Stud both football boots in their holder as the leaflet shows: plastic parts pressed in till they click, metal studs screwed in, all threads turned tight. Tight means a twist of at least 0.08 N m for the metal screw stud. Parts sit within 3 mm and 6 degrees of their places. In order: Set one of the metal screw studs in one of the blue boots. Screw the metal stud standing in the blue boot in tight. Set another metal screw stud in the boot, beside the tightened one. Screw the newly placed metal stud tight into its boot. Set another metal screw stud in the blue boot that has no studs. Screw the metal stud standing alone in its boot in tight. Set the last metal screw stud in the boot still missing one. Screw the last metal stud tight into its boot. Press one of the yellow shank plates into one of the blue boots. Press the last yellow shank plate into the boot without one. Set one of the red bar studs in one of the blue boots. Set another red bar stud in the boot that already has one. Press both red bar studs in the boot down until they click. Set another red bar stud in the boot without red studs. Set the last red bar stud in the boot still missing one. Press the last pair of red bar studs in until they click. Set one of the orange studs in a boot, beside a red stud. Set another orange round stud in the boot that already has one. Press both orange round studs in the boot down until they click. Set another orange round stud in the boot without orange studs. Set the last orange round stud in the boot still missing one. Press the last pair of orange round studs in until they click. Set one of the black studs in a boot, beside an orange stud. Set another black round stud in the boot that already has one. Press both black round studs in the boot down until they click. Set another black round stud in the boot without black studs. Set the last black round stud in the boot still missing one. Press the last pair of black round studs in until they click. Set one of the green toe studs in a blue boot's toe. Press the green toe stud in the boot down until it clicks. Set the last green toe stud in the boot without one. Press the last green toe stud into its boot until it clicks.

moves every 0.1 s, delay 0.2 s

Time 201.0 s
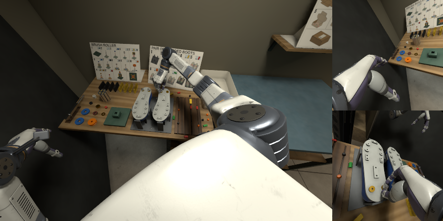C554 R491635390500600500436500423009t515530624i515564626m507543574r490540566l479539559e546591344 L389605286496598520568518429096t515512623i521394624m504394625r487393622l472396602e412626207 E460554

R500502500500504500500t500502500i500498499
R500502500501523500500t501504499i501494498r500500499
R501502500501544499500t501508497i501491497m500500498r500500497l500500498
R502501500500557500500t501512496i502488496m500500497
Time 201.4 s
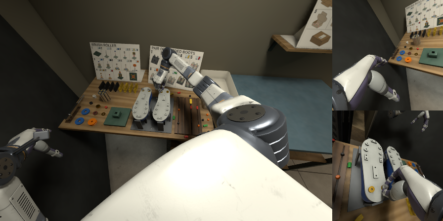C554 R491635390500600500433500426005t515532625i516560626m507543574r490540566l479539559e546591344 L389605286496598520568518429096t515512623i521394624m504394625r487393622l472396602e412626207 E460554

R502500500500561501500m500500497r500500497l501500497
R501500500501561501500t502511497m500500497r500500497e541520470
R500501500501561500500m500500497l501501498
R500501500501561500500t503511497m500500497r500500497l500500498
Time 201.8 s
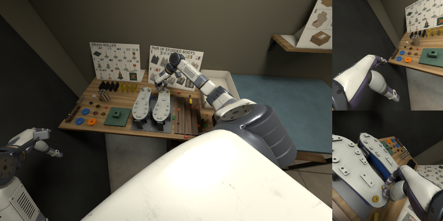C554 R491636390501600500400501501003t514533624i516559625m507543570r490540562l479539556e566601332 L389605286496598520568518429096t515512623i521394624m504394625r487393622l472396602e412626207 E460554

R500501499501561501500e507519478
R500500499501561501500i502490497m500500497r500501497l500500498
R500501499501561500500
R500501500501561500500t504511497m500500497r500501497l500501498
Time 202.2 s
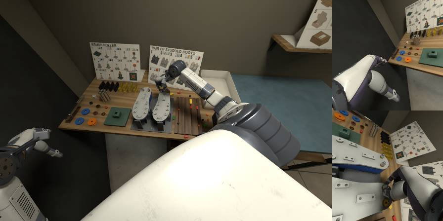C554 R491636390501600500425501566003t514533624i516559625m507544568r490540560l479539554e571606325 L389605286496598520568518429096t515512623i521394624m504394625r487393622l472396602e412626207 E460554

R500500500501561500500
R500500499500561500500t504510497m500501498r500501498l500501498
R499500499500561499500
R499501499500562499500
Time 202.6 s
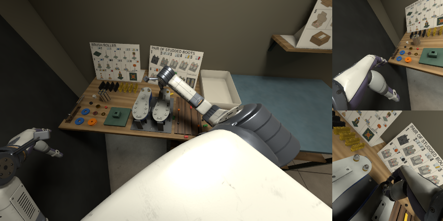C554 R491636390499600500496500600003t515534624i517559625m507544564r490541557l478541552e559616320 L389605286496598520568518429096t515512623i521394624m504394625r487393622l472396602e412626207 E460554

R499500499500558498500m500501499r500502499l500501500
R499500499500539498500
hold
R500500500500504499500
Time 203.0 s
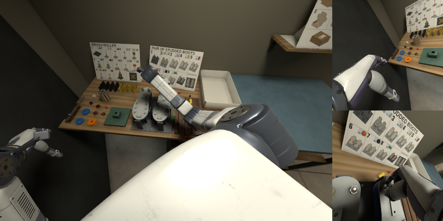C554 R491636390500600500571500571004t515533624i517559625m507545563r490543556l478542551e532618321 L389605286496598520568518429096t515512623i521394624m504394625r487393622l472396602e412626207 E460554

hold
hold
Rt501506499i500495499
R500499500t499500500i500499500
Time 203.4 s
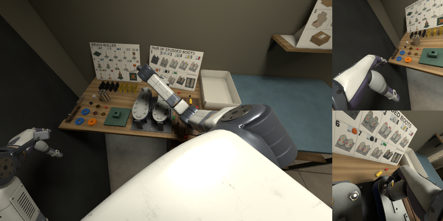C554 R491636390501600500573499568004t516533624i517559625m507545563r490543556l478542551e530618321 L389605286496598520568518429096t515512623i521394624m504394625r487393622l472396602e412626207 E460554

Rt500498500i500502500e497502497
R500499500500496500500t500496500i500504500
R500499500500477501500
R500499500500456500500i500503500m500500501
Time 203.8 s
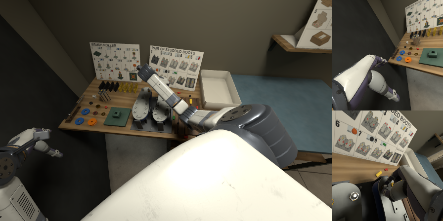C554 R491635390501600500573499568007t515531624i516561626m507545563r490543556l478542551e530618321 L389605286496598520568518429096t515512623i521394624m504394625r487393622l472396602e412626206 E460554

R501500500500444500500i499502500m500499505r500499502l500500503
R501500500500440500500m500499506r500498506l501498505
R500500500499439501500r500498504l501498506e561488502
R499500499500439501500r500498506l500499503
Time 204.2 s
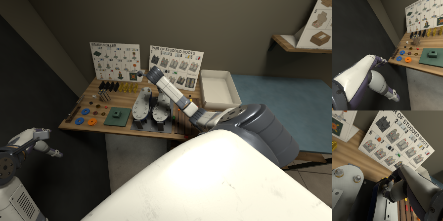C554 R491635390501600500525500597011t515529624i516565626m507545566r490543557l478542553e543620319 L389605286496598520568518429096t515512623i521394624m504394625r487393622l472396602e412626207 E460554

R499499500500440501500m499500502r500499505l500500502
R500500500500439501500l500500502
R501499501499439501500m500500502
R501499501499439502500m500500502r500500501e511475520
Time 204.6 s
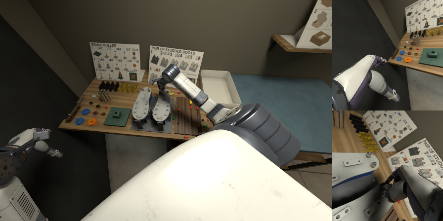C554 R491635390501600500438501579011t515529624i515565626m506544570r490540565l478540558e567611322 L389605286496598520568518429096t515512623i521394624m504394625r487393622l472396602e412626207 E460554

R500499501499440502500m500500502l501499501
R499500500499439501500m500500502
R499499501500440501500m500500502
R499499500499439501500m500500502
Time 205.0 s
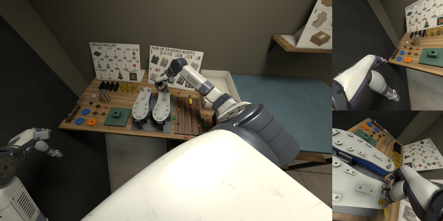C554 R491635390501600500402501519011t515529624i515565626m506544572r490540566l479539559e569604328 L389605286496598520568518429096t515512623i521394624m504394625r487393622l472396602e412626206 E460554

R499499500499439501500
R499499500499443501500
R499498500499462500500
hold
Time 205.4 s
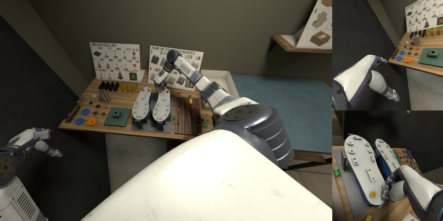C554 R491635390500600500419500442011t515529624i515565626m506544574r490540566l479539559e555596339 L389605286496598520568518429096t515512623i521394624m504394625r487393622l472396602e412626206 E460554

R501499500500497499500
R502500500
hold
R500501500500500500500t500505500i500494500
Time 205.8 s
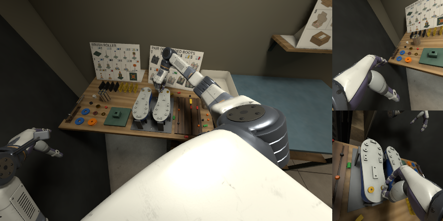C554 R491635390500600500434500424011t515529624i515565626m506544574r490540566l479539559e547592344 L389605286496598520568518429096t515512623i521394624m504394625r487393622l472396602e412626207 E460554

R500501500
R500502500t500505500i501493500
R501502500t500499500i501493500
R501502500500512500500t500505499i501493498
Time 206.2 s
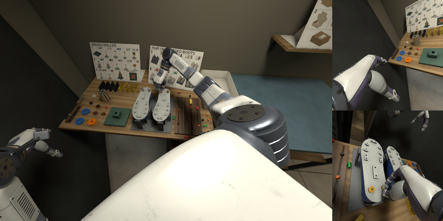C554 R491635390500600500435500424005t515532625i515561626m506544574r490540566l479539559e547592344 L389605286496598520568518429096t515512623i521394624m504394625r487393622l472396602e412626206 E460554

R501502500500533500500t501510497i502489496m500500497r500500498l500500498
R502502501500552500500t501516495i502486494r500500497
R502501501500559500500t502515495m500500497l501500497
R502500500500561500500t503514496m500500497r500500497
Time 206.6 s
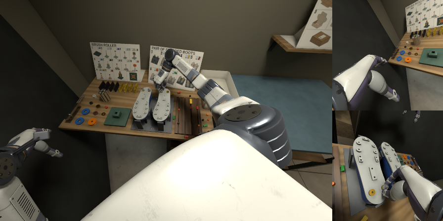C554 R491636390500600500417500444004t514533624i516558626m506544572r490540565l479539558e552594342 L389605286496598520568518429096t515512623i521394624m504394625r487393622l472396602e412626207 E460554

R501501500500561500500t503513496m500500497r500500497l501501497e538517471
R500501500500561500500m500500497r500500497
R500501500501561501500e514519475
R500500499501561501500t504513496m500500497r500500497l500500498
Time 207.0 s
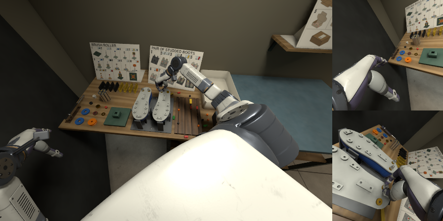C554 R491636390501600499402501522003t514533624i516559626m506544569r491540561l479540555e568601331 L389605286496598520568518429096t515512623i521394624m504394625r487393622l472396602e412626207 E460554

R500500499501561500500
R500500500500561500500
R499500500501561500500m500500497r499501498l500501498
R499500499501561500500
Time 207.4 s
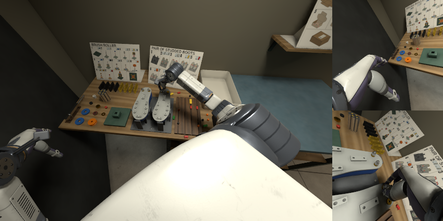C554 R491636390500600499448501586003t514534624i516559626m507544566r491540558l479540553e569609323 L389605286496598520568518429096t515512623i521394624m504394625r487393622l472396602e412626206 E460554

R499500499500562499500
R499500499500561499500m500501499r500502499l500501499
R499500499500561499500
R499500499500549499500
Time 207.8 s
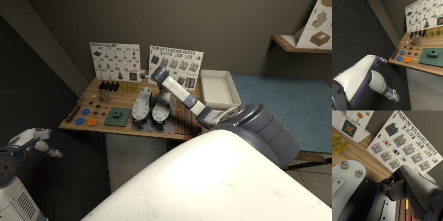C554 R492636390499600499536501593003t515533624i516559626m507545563r490541556l479541551e545619320 L389605286496598520568518429096t515512623i521394624m504394625r487393622l472396602e412626207 E460554

R499500499500528499500
hold
hold
hold
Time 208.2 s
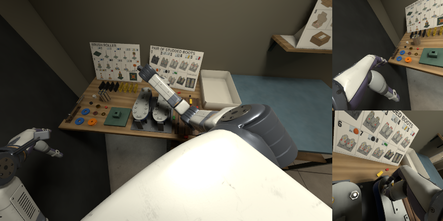C554 R492636390499600500573500569004t515533624i516559626m507545563r490542556l478542551e532618321 L389605286496598520568518429096t515512623i521394624m504394625r487393622l472396602e412626206 E460554

Rt502510497i502490496
R500499500t500503499i500496499
Rt500499500i500501500
R500498500500496500500t500497500i500503500
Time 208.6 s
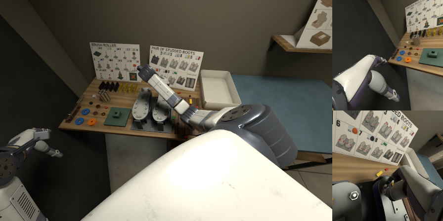C554 R491636390500600500573500569004t516533624i516559626m507545563r490542556l478542551e531618321 L389605286496598520568518429096t515512623i521394624m504394625r487393622l472396602e412626206 E460554

R500498500500478500500t500495500i499505500
R500499500500457500500t500495500i499506500m500498504r500500503l500498504
R501500500500444500500t500498500i500504500m500499504r500499503l500499503
R501500500500439500500i500501500m500500506r500498507l501498506
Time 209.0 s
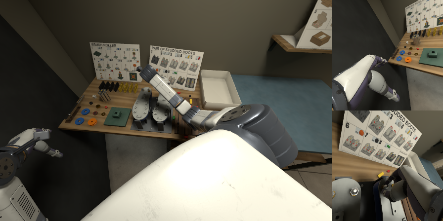C554 R492635390500600500559500580010t515529624i515563626m507545563r490542556l478542551e534619321 L389605286496598520568518429096t515512623i521394624m504394625r487393622l472396602e412626206 E460554

R500500500499439501500t500501500m500500503r500500504l500499503
R499500500499439501500m500498505r500499503
R499499500500440501500m500498504r500500502l500500502
R500499500500440501500m499500505l501499502
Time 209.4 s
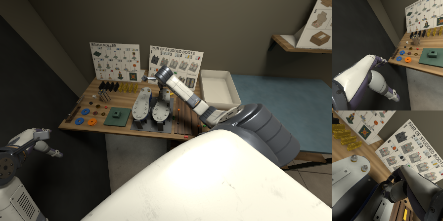C554 R491636390501600499483501599012t515528624i515566626m507544569r490541562l478539556e555617320 L389605286496598520568518429096t515512623i521394624m504394625r487393622l472396602e412626206 E460554

R500499500500439502500m499500502r500500502l501499502
R500499501499439502500m500501502r500500502l501500502
R500499501499440502500m500501501e493480522
R500499502499440501500
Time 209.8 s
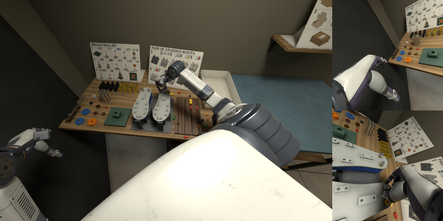C554 R491636389502600499417502556011t515528624i515566626m506543573r490541565l479538558e570607324 L389605286496598520568518429096t515512623i521394624m504394625r487393622l472396602e412626207 E460554

R499500501499440501500
R499499501499440501500
R499499500499440501500
R499499500499444501500
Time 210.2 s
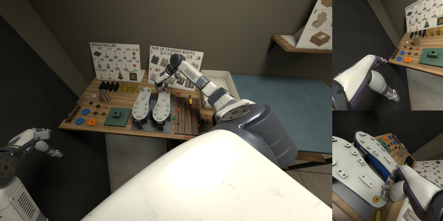C554 R491636390502600500402502479011t515528624i515565626m506544574r490541566l479539560e564600334 L389605286496598520568518429096t515512623i521394624m504394625r487393622l472396602e412626206 E460554

R500499499499462501500
R500499500
hold
hold
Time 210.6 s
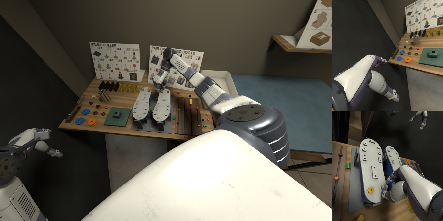C554 R491635389500600499434499425011t515528624i515565626m506544574r490541566l479539560e548592343 L389606286496598520568518429096t515512623i521394624m504394625r487393622l472396602e412626206 E460554

hold
Rt500505500i501493500
R500501500
R500502500i501493499
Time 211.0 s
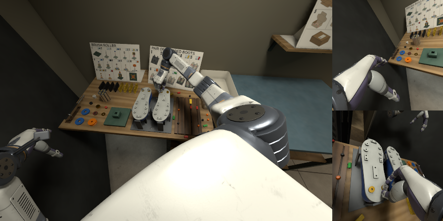C554 R491635390500600499434500425011t515528624i515565626m506544574r490541566l479539560e547592344 L389605286496598520568518429096t515512623i521394624m504394625r487393622l472396602e412626206 E460554

R501502500500502500500t499500500
R501502500500516500500t500505499i500493498m500500499l500500499
R501501500501531499500t501511496i501488496m500500497r500500497l500500498
R501501500501541499500t502515495i502486495l500500497
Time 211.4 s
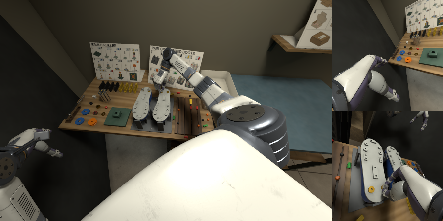C554 R491636390500600499432500426005t515531625i516559626m506544574r490541566l479539560e547592344 L389605286496598520568518429096t515512623i521394624m504394625r487393622l472396602e412626206 E460554

R501500500500544500500m500500497r500500497
R501500500500545501500i503486495m500500497r500500497l501501497
R501500500500543501500i502486495m500500497
R500500499501538500500m500500497r500500497l501501498
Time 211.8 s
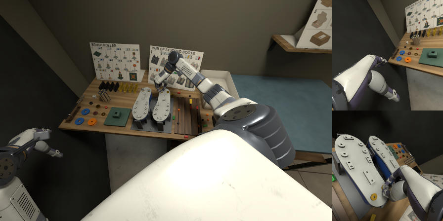C554 R491636390501600499404501471003t514533624i516558625m506544571r490541562l479539557e559598337 L389605286496598520568518429096t515512623i521394624m504394625r487393622l472396602e412626206 E460554

R500500499501531500500t504514496m500500497r500500497l500500498
R499500499501528500500
R500500500500527500500m500500497r500501497l500500498
R500500499500527500500
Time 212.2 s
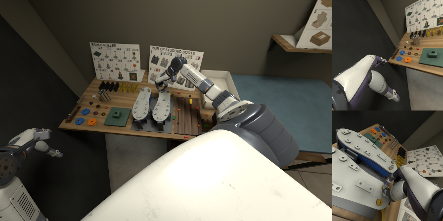C554 R491636390501600500402501519003t514533624i516558625m506544567r491541559l479540554e569602330 L389605286496598520568518429096t515512623i521394624m504394625r487393622l472396602e412626206 E460554

R500500499500527500500m500500497r499501498l500501499
R499501499500527500500
R499501499500527500500e496513490
R500501499500527500500t504514496i502487496m500501499r500502499l500501499
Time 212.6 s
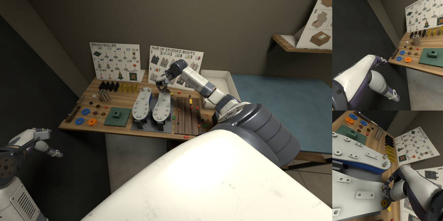C554 R491636390500600499415501553003t514533624i516558625m506544564r490542557l479541552e573604327 L389605286496598520568518429096t515512623i521394624m504394625r487393622l472396602e412626206 E460554

R500500499501527500500
R500500499501527499500
R499500499500527499500
R499500499500527499500
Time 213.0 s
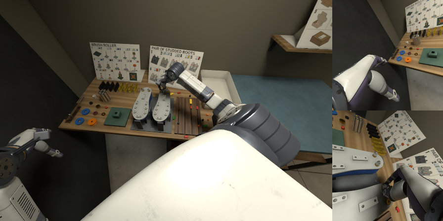C554 R491636390500600500443500582004t515533624i516559626m506545563r490543556l478542551e570610322 L389605286496598520568518429096t515512623i521394624m504394625r487393622l472396602e412626206 E460554

R500500499500527500500
R500501499500527500500
R500501499500527499500
R499500499500527499500
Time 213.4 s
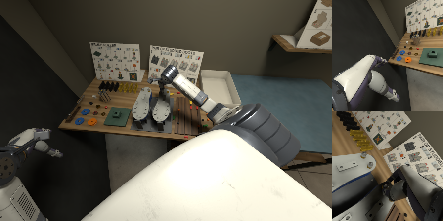C554 R492636390500600500471500596004t515533624i516559626m506545563r490543556l478542551e565613321 L389605286496598520568518429096t515512623i521394624m504394625r487393622l472396602e412626206 E460554

R499500499500528499500
R499500500500528499500
R500500500500527499500
R500500499500527499500
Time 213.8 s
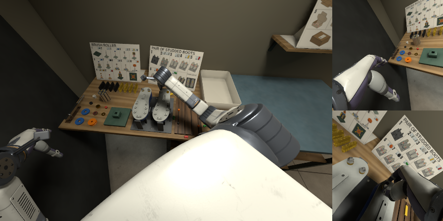C554 R491636390500600500508500600004t515533624i516559626m506545563r490543556l478542551e555617320 L389605286496598520568518429096t515512623i521394624m504394625r487393622l472396602e412626206 E460554

R500501499500527500500
R499501500499527500500
R499501500499526499500
R499500500500520499500
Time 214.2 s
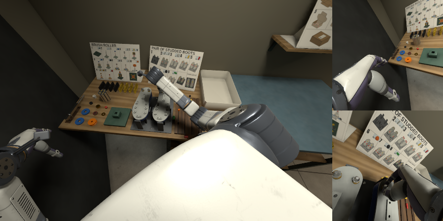C554 R491636390500600500543500590004t515533624i516558626m506545563r490543556l478542551e544619320 L389605286496598520568518429096t515512623i521394624m504394625r487393622l472396602e412626206 E460554

R499500499500514499500
R500500500500510500500
R500500500500509500500
R501500500500508500500
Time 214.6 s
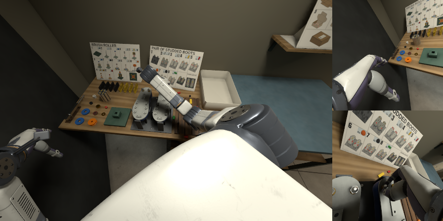C554 R491636390501600500564500577004t516533624i516558626m506545563r490543556l478542551e535619321 L389605286496598520568518429096t515512623i521394624m504394625r487393622l472396602e412626206 E460554

R500501500500508500500
R500501500
hold
hold
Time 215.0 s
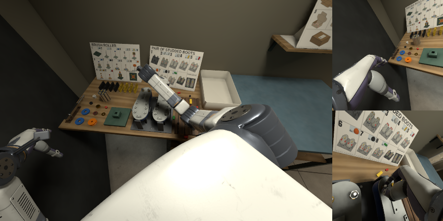C554 R491636390500600500573500569004t516533624i516558626m506545563r490543556l478542551e531618321 L389605286496598520568518429096t515512623i521394624m504394625r487393622l472396602e412626206 E460554

R500500500t501507498i501493498
R500499500t500501500i500500501e496502498
Rt500498500i500502500
R500499500500497500500t500496500i499504499
R500499500500478500500t500495500i499507499m500500502r500499502l500499501
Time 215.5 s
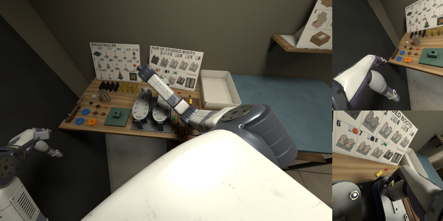C554 R491635390500600500572500569006t515532624i516560627m506545563r490543556l478542551e530619320 L389605286496598520568518429096t515512623i521394624m504394625r487393622l472396602e412626207 E460554

R500499500500456500500i499506499m500498506r500496504l501497503
R501500500500443500500t500499500i500503500m500499504r500499505l501498505
R501500500500440500500t500501500m500499506r500499503
R501500500500439501500i500499500m500500505r500501505l500500502
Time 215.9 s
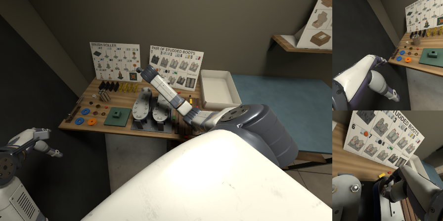C554 R491635390501600500551500586012t515528624i515566626m507545565r490542558l478540552e538620320 L389605286496598520568518429096t515512623i521394624m504394625r487393622l472396602e412626207 E460554

R500500500499438501500m500500505l500500502
R499499500499439501500
R499499500500439501500m500500502r500500502l500500502
R500499500500439502500l500500502
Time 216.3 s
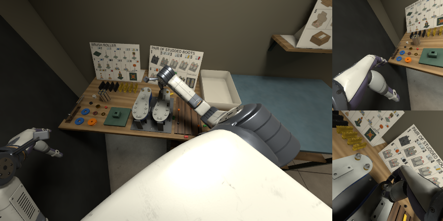C554 R491636390502600499463501593011t515528624i515566625m507543572r490541564l478539557e564614321 L389605286496598520568518429096t515512623i521394624m504394625r487393622l472396602e412626207 E460554

R501500501499439502500r500499501
R500499501499440502500r500499501l501500502
R499499501499440501500
R499499501499439501500
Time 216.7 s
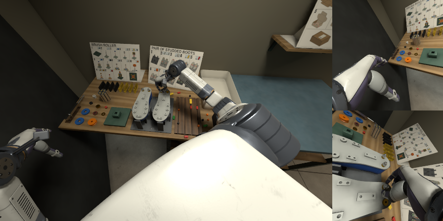C554 R491635389502600500411502546011t515528624i515566625m507543574r490541565l478539559e570606326 L389605286496598520568518429096t515512623i521394624m504394625r487393622l472396602e412626207 E460554

R499499500499438501500
R499500500499439501500
R499499500499442501500
R500498500499462500500
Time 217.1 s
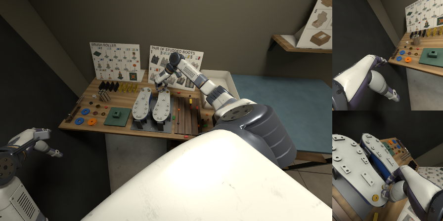C554 R491635390501600500405501467011t515528624i515566625m507543574r490540566l479539560e560598337 L389605286496598520568518429096t515512623i521394624m504394625r487393622l472396602e412626207 E460554

R500498500499483500500
hold
hold
hold
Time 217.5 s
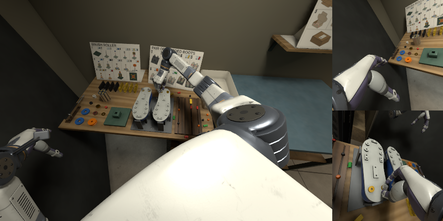C554 R491635390500600500436500423011t515528624i515566625m507543574r490540566l479539560e547591344 L389605286496598520568518429096t515512623i521394624m504394625r487393622l472396602e412626206 E460554

R500501500t500505500i501495500
R499502499
R500502499t499505500i500495500
R500502500t499500500i500495500
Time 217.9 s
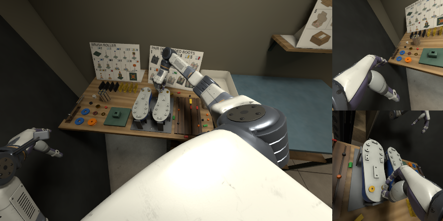C554 R491635390500600499437499423008t515531624i516563626m507543574r490540566l479539560e546591344 L389605286496598520568518429096t515512623i521394624m504394625r487393622l472396602e412626207 E460554

Ri500495500
R500501500500502500500t501504499i501496499l500500499
R500501500500510500500t501511497i501492497m500500498r500500498l500500498
R501501500500519500500t502516495i502488495m500500497r500500497l500500497
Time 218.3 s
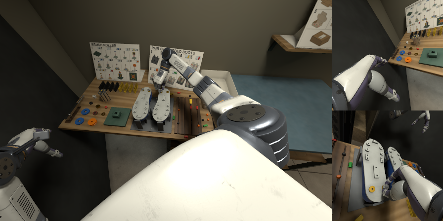C554 R491636390500600499436499423005t515531625i515560626m507543574r490540566l479539560e546591344 L389605286496598520568518429096t515512623i521394624m504394625r487393622l472396602e412626207 E460554

R501500500500525500500i502488495m500500497r500500497
R501500500501527500500t502515495i502487495m500500497r500500497l501500497
R500500500500527500500m500500497r500500497
R500500500500527500500m500500497r500500497l501501498
